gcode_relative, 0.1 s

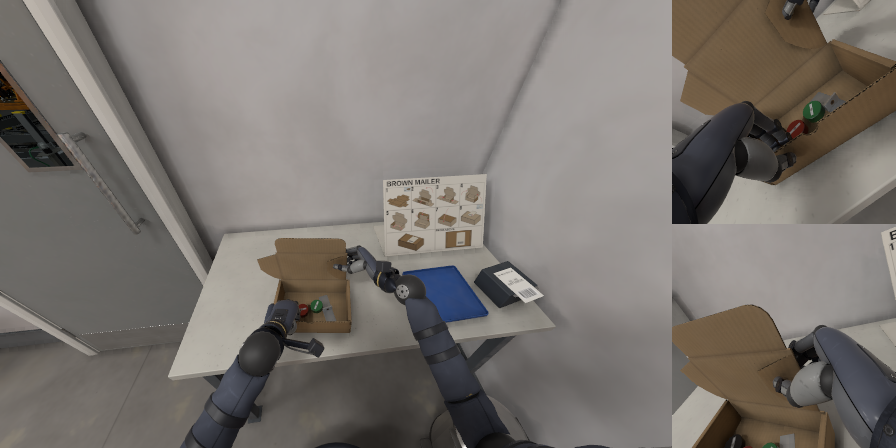R 568 -75 941, 27 84 -47, 96 -20 20, 2, tips 14 40 123, 22 58 125, 3 56 125, -13 55 122, -27 58 109. L 456 64 837, 20 -4 -98, -96 19 -20, 0, tips 16 -40 124, 23 -52 125, 4 -52 125, -12 -51 122, -27 -53 109. Base. Camera 134 -11 1456, 76 -11 -64, -14 -99 0

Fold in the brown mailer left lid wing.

T1 G91 G1 X4.3 Y-1.3 Z-0.6 A0.3 B3.0 C0.1 S0.5
T1 M100 (ring) 0.7 -1.2 -0.7
T2 G91 G1 X-4.4 Y-3.6 Z-0.1 A0.0 B0.0 C1.4 S0.0
